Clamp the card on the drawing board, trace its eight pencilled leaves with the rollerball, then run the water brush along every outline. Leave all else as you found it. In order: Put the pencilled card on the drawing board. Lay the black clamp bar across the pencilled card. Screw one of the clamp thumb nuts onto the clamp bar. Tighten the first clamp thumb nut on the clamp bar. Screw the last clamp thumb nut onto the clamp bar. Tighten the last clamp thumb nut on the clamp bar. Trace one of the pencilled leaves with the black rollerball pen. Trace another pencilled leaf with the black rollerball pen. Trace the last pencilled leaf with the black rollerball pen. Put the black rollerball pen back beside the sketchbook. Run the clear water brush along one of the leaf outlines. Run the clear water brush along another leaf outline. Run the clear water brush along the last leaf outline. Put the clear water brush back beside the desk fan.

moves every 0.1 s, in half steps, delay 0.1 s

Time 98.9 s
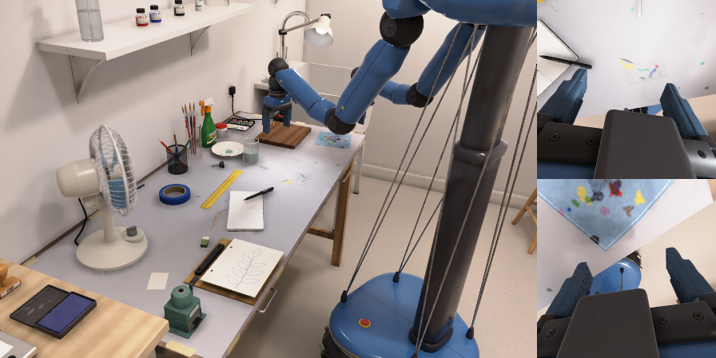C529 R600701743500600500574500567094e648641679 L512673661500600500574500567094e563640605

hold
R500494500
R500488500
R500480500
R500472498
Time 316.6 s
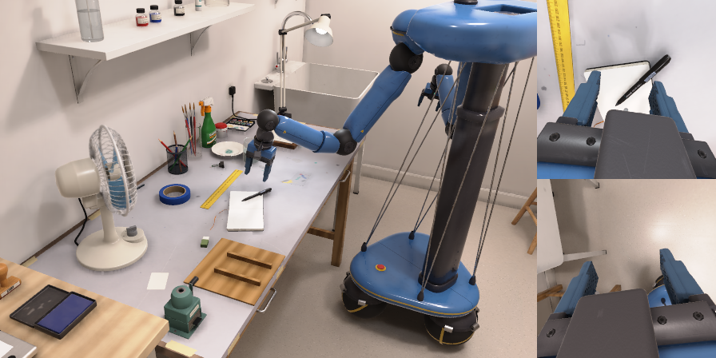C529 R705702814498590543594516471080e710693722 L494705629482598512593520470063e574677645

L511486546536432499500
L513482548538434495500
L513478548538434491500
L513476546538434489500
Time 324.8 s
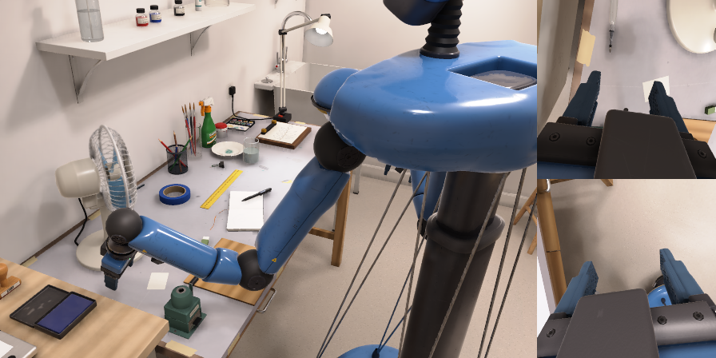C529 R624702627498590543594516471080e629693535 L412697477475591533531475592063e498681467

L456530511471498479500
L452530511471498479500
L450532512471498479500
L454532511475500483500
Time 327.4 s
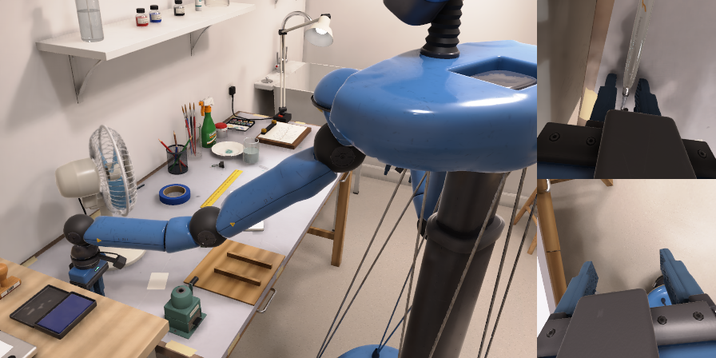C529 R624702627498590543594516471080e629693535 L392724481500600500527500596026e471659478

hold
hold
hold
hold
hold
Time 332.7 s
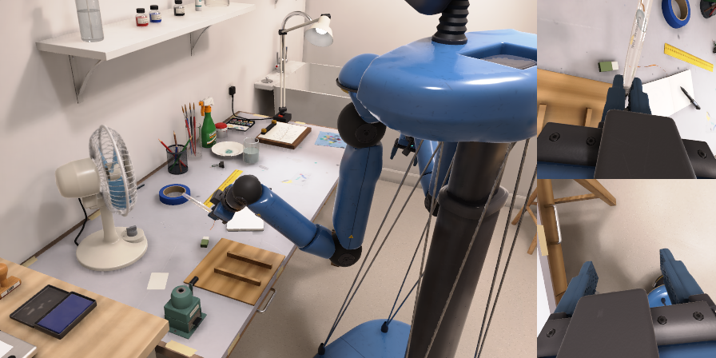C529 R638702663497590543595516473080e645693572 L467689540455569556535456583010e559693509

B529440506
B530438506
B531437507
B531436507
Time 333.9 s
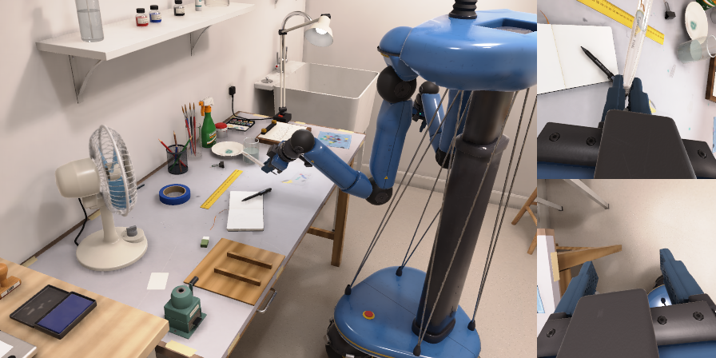C529 R667702748494590543596516479080e679693657 L504689614451569553530456585010e597693589

B522454505
B520459504
B518463504
B515468503
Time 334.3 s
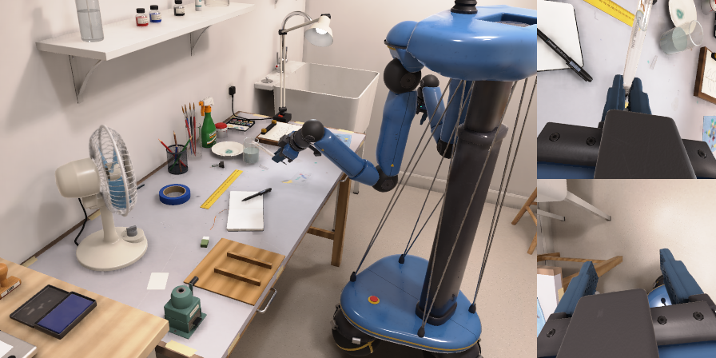C529 R673702770493590543597516481080e687693679 L512689633451569552529456585010e606693609

B512474503
B510480502
B507485502
B504491501
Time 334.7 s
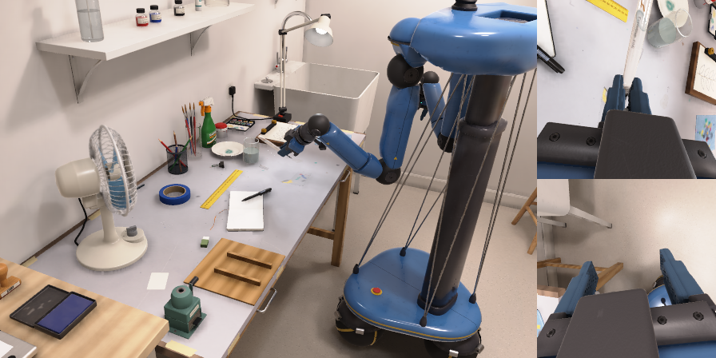C529 R677702782493590543597516482080e692693691 L517689645450570552528456586010e611693621

hold
hold
L500500498
L500502510
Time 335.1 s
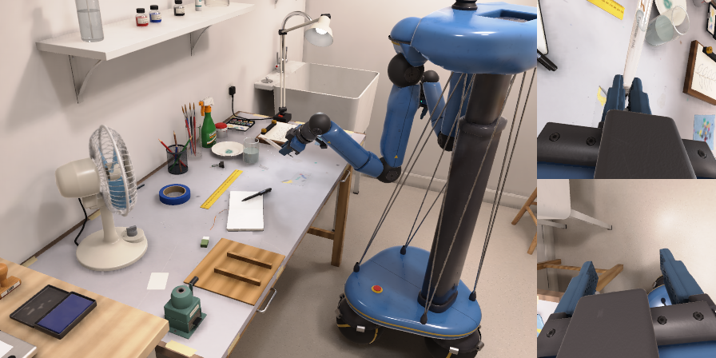C529 R677702784493590543597516482080e692693694 L518689646450569552528456586010e612693623

L501502526498498502500
L502504550496496504500
L500508572494494506500
L499510588492492508500
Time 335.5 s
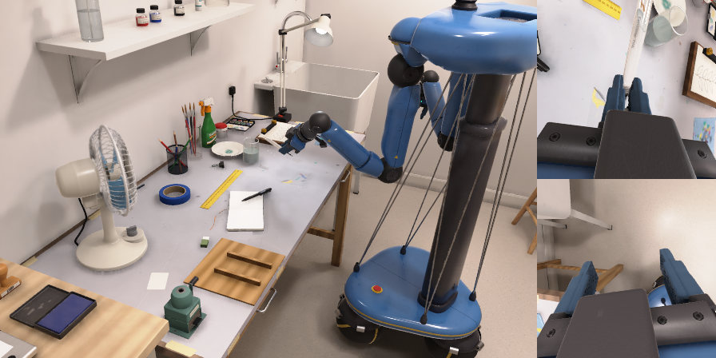C529 R677702784493590543597516482080e692693694 L518689652448570550527458587010e614694623

L499510596492492510500
L499510602490490512500
L501510604490490512500
L501510602490490510500
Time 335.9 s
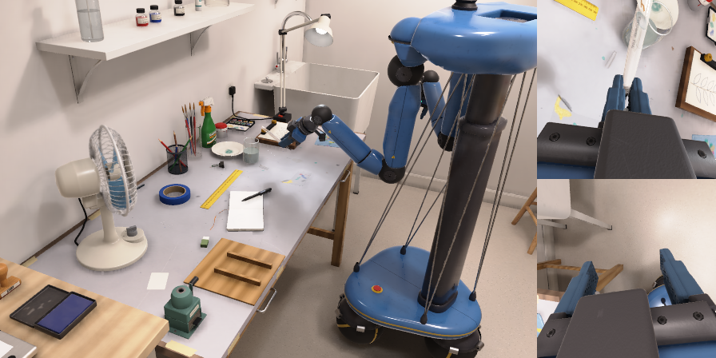C529 R677702784493590543597516482080e692693694 L517692673440569541524466591010e615693623

L499510602490490510500
L499510602490490510500
L499512602490490510500
L501512602488490510500
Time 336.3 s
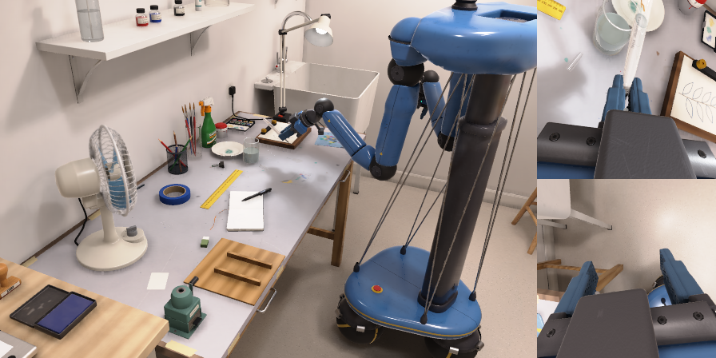C529 R677702784493590543597516482080e692693694 L517694696432566530519475595010e608693629

L501510602488490510500
L501508602490490510500
L499508602490490510500
L499506600488490508500
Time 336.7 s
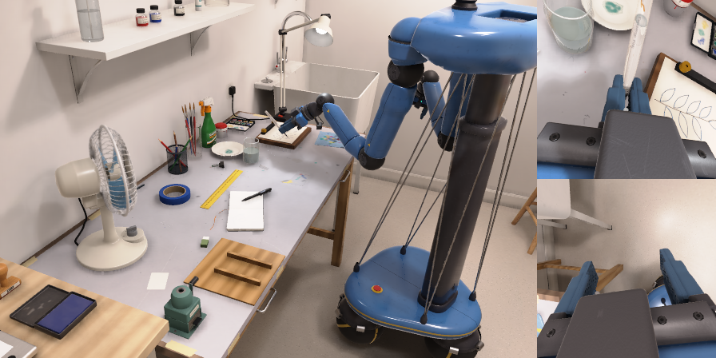C529 R677702784493590543597516482080e692693694 L517697719424563519512485598010e601690645

L501502602488490508500
L503500602490490508500
L503502600490492508500
L501512590492492506500
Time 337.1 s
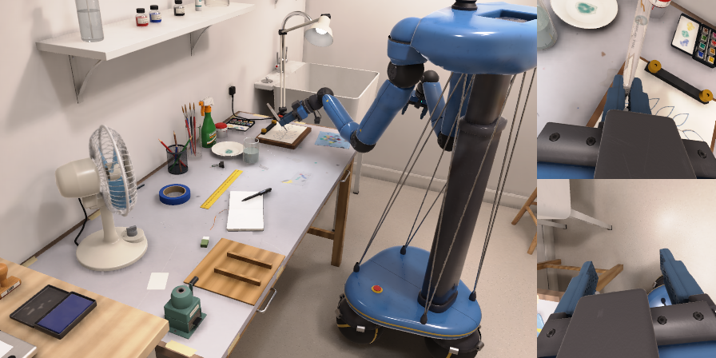C529 R677702784493590543597516482080e692693694 L517698741419558507504494600010e596681666

L500522578494494504500
L502530556496498502500
L501534534
L498526516500500500500
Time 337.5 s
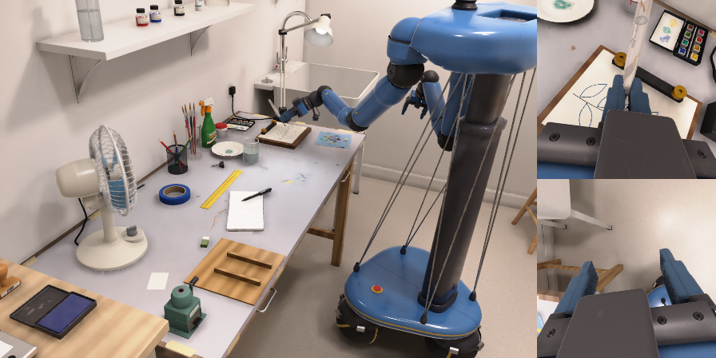C529 R677702785493590543597516482080e692693694 L517702759416555500500500600010e593668683

L498514504
hold
L500502498
hold
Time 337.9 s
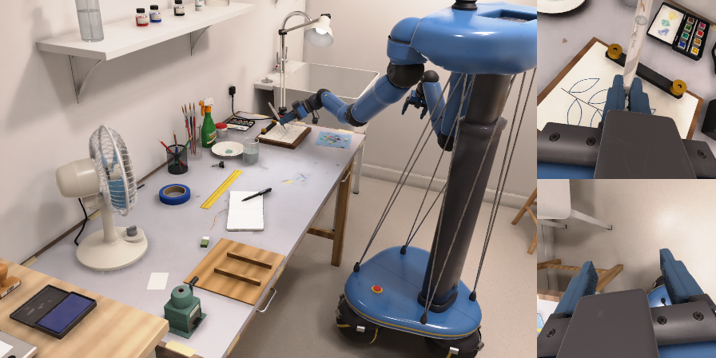C529 R677702784493590543597516482080e692693694 L517706761416554500500500600010e592665686

hold
L504504498
L506508498
L506508498
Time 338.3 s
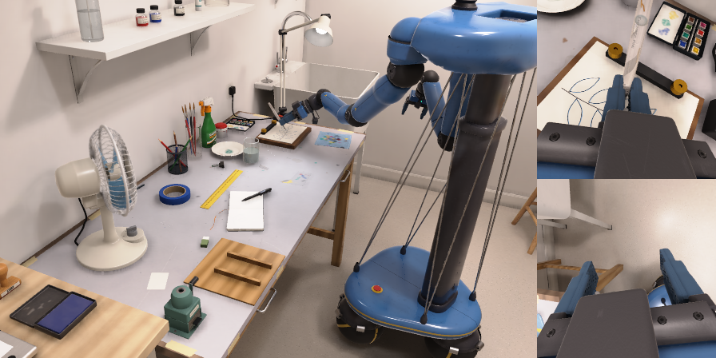C529 R677702784493590543597516482080e692693694 L517706761416555500500500600010e592666686

L504508498
L502508498
L502506500
L500506500
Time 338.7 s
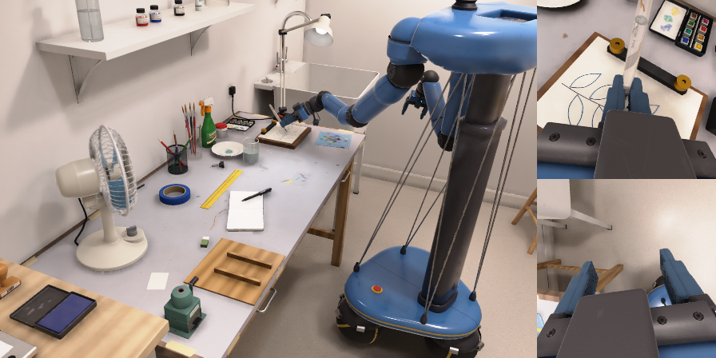C529 R677702784493590543597516482080e692693694 L518708760416555500500500600010e593666685

L500504500
L502504504
L506504508
L508504510
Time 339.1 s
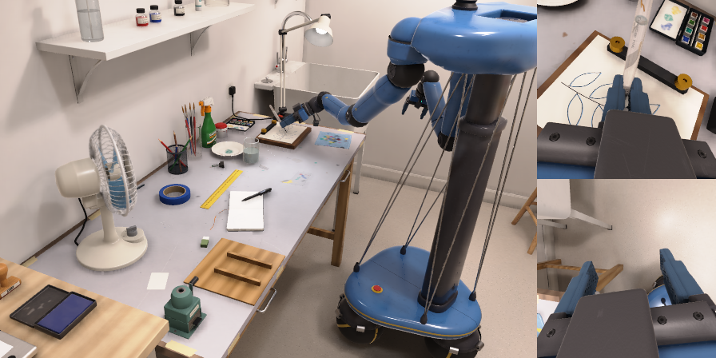C529 R677702784493590543597516482080e692693694 L518709760416554500499500600010e593665686

L508504512
L510504512
L510504510
L512506508
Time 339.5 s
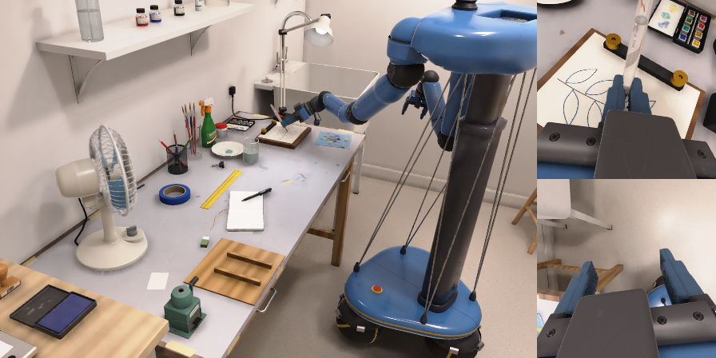C529 R677702784493590543597516482080e692693694 L520709762416554499499500600010e593664688

L512506508
L514506508
L516506508
L516506506
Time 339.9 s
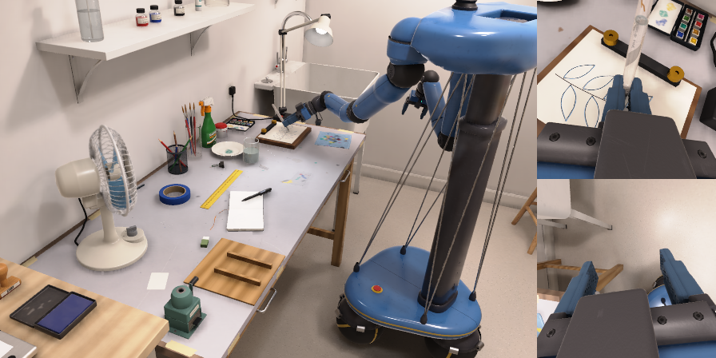C529 R677702784493590543597516482080e692693694 L522709764416554500499500600010e594663689

L516506504
L516506502
L518506499
L518506499
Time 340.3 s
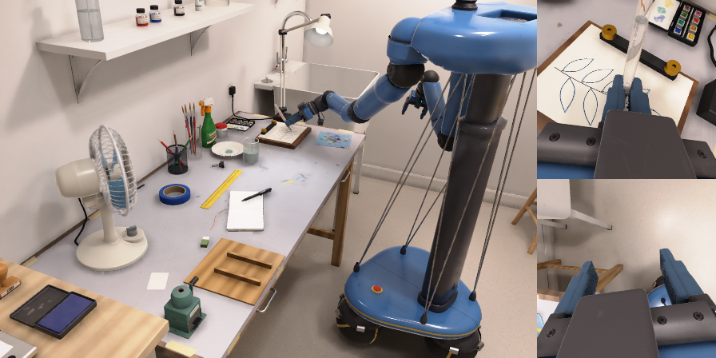C529 R677702784493590543597516482080e692693694 L524709764416554500500500600010e595663689

L516506498
L516506498
L514506498
L514506498
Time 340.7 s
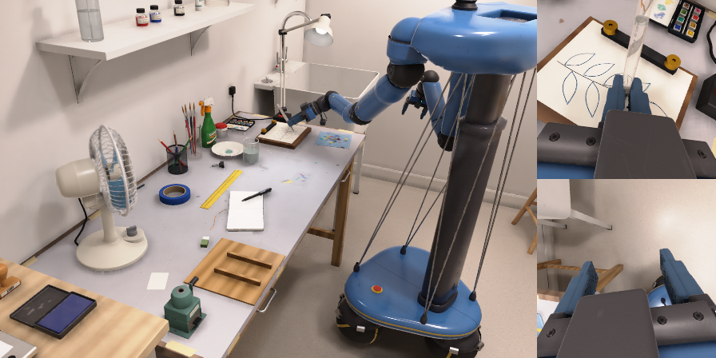C529 R677702784493590543597516482080e692693694 L527709764416554500500499600010e597664688

L516506496
L516506496
L514504496
L510500498
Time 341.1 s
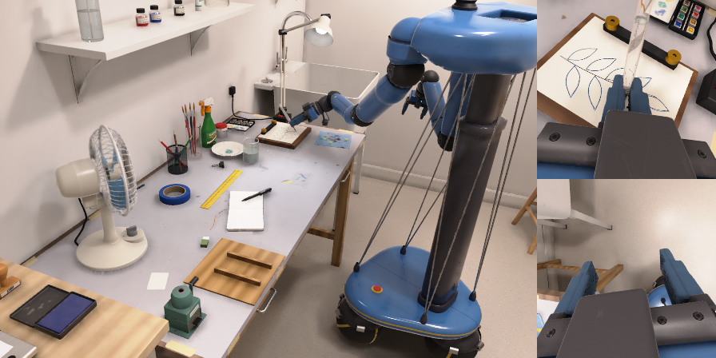C529 R677702784493590543597516482080e692693694 L530709764416554500500499600010e598666687

L502496498
L488492496
L474494493
L460496489
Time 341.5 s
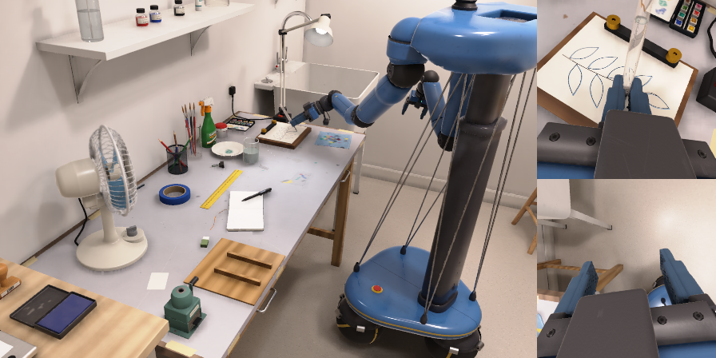C529 R677702784493590543597516482080e692693694 L530708763416555500500500600010e598666686

L452498485
L458500489
L468502491
L484502496
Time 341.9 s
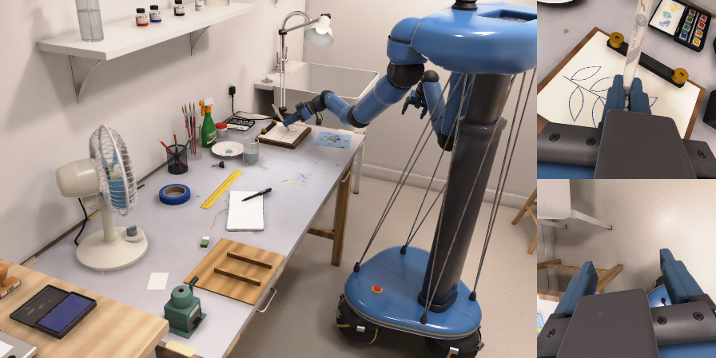C529 R677702784493590543597516482080e692693694 L520708761416555500500500600010e594666685

L496506498
L500506500
L500504500
L504504498
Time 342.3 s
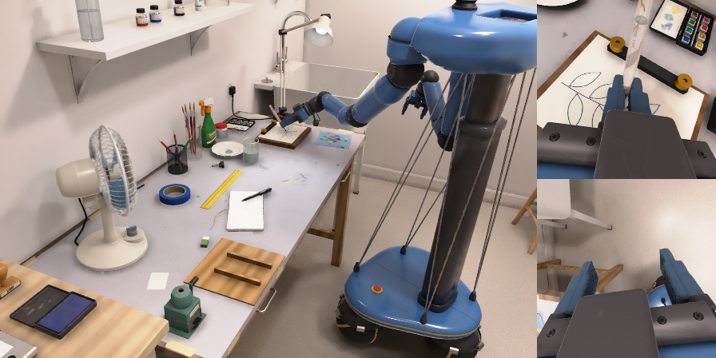C529 R677702784493590543597516482080e692693694 L518709760416555500500500600010e593666685

L510504496
L512506496
L514506496
L516506496
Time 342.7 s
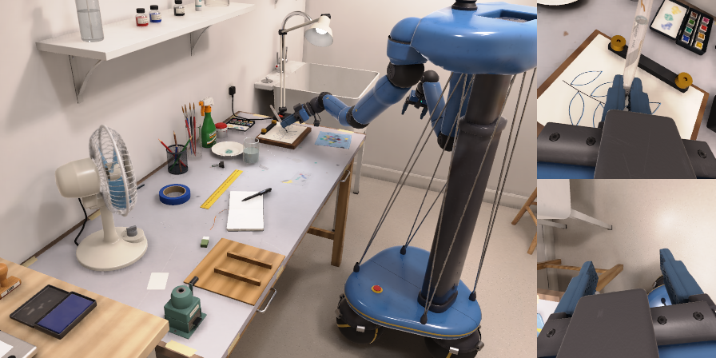C529 R677702784493590543597516482080e692693694 L519709760416554500500499600010e594667685

L516506496
L514506498
L514506498
L516506500
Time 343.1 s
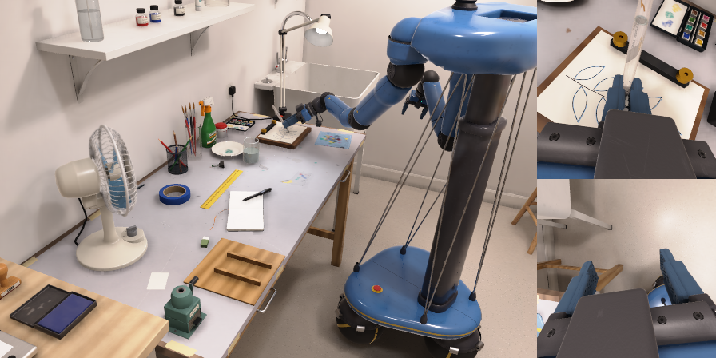C529 R677702784493590543597516482080e692693694 L522709759416554500500499600010e595668684

L518506501
L518506503
L516506504
L514506504
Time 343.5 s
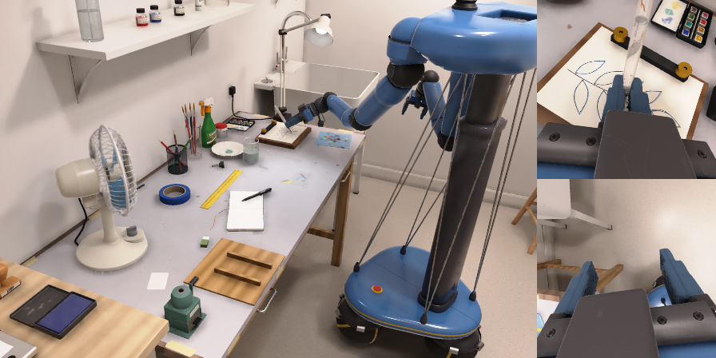C529 R677702784493590543597516482080e692693694 L524709760416554500500500600010e596668684

L514506506
L516506508
L516506510
L514506510
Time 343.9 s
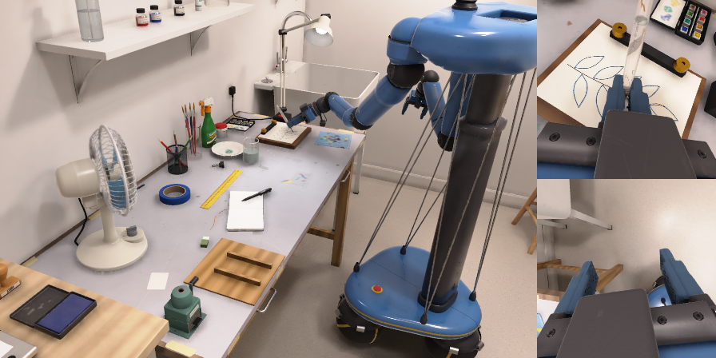C529 R677702784493590543597516482080e692693694 L527709761416554500499500600010e597668684

L512506510
L512506510
L512506510
L512504510
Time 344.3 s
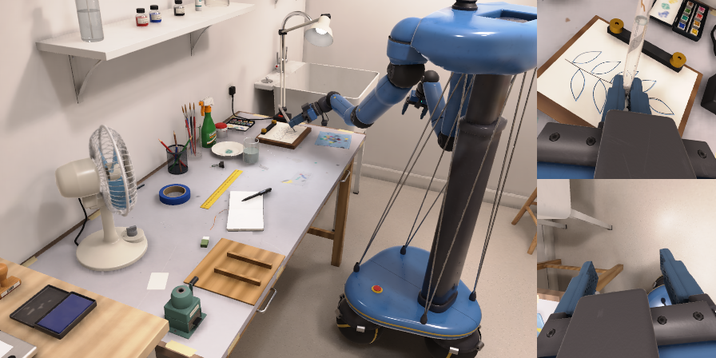C529 R677702784493590543597516482080e692693694 L529709762416554500499500600010e598667686

L512504510
L508500506
L502496500
L488492488
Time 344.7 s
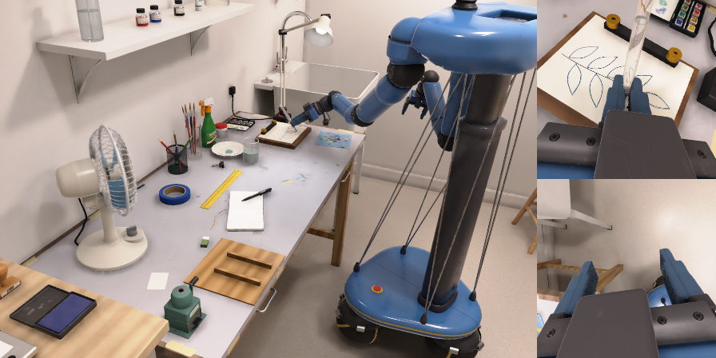C529 R677702784493590543597516482080e692693694 L531709764416554500500500600010e598666687

L469492475
L453496461
L445498454
L449500460
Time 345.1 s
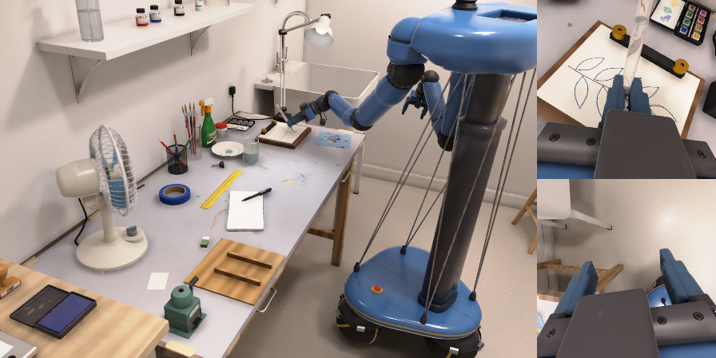C529 R677702784493590543597516482080e692693694 L525708759416555500500500600010e596670683

L461502469
L479502483
hold
hold
